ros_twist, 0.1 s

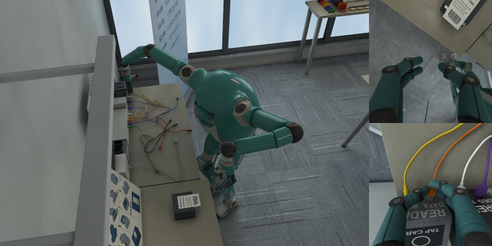R 225 -760 794, 1 11 -99, 47 88 11, 4, tips 0 -10 144, 12 6 146, -12 16 147. L 360 405 986, 1 -5 -100, 1 -100 5, 30, tips 0 24 145, 12 -23 146, -12 -23 146. Base. Camera 1070 1097 2312, -42 -59 -69, -79 62 -5

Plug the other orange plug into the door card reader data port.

right_twist: {linear: {x: 0.000, y: 0.000, z: 0.000}, angular: {x: 0.00, y: 0.00, z: 0.00}}
right_gripper: {position: 0.000}
right_thumb: {thumb_x: 0.000, thumb_y: 0.000, thumb_z: 0.000}
right_index: {index_x: 0.000, index_y: 0.000, index_z: 0.000}
right_middle: {middle_x: 0.000, middle_y: 0.000, middle_z: 0.000}
left_twist: {linear: {x: 0.000, y: 0.000, z: 0.000}, angular: {x: 0.00, y: 0.00, z: 0.00}}
left_gripper: {position: 0.030}
left_thumb: {thumb_x: 0.000, thumb_y: 0.000, thumb_z: 0.000}
left_index: {index_x: 0.000, index_y: 0.000, index_z: 0.000}
left_middle: {middle_x: 0.000, middle_y: 0.000, middle_z: 0.000}
cmd_vel: {linear: {x: 0.000, y: 0.000}, angular: {z: 0.00}}
